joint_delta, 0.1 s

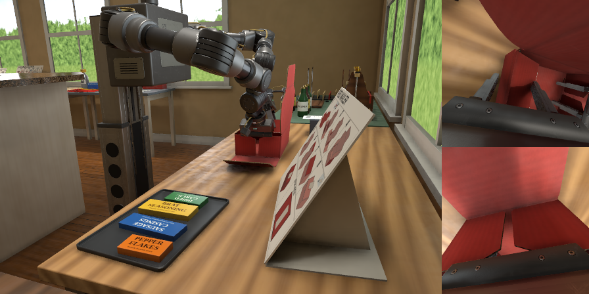R joints 78 22 -105 100 -51 -10 74, 476 -59 818, 2 36 -93, -100 3 -2, 60. L joints 88 32 -114 116 -44 -28 -15, 504 134 867, 33 -30 -89, -3 -95 31, 68. Torso joints 755. Base. Camera 686 -1198 1146, -29 92 -26, 96 29 -3

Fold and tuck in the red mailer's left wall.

R487501498484515509480501 L510378460449378478603466 B500500500
